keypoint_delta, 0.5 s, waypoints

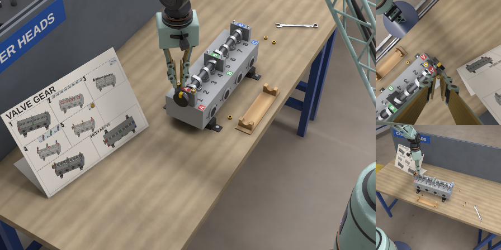R -32 1235 1316, 0 100 0, -99 0 -14, 12. Camera 1438, 0 74 67, 100 0 0

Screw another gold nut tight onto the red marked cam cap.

R500500500484500484515500516
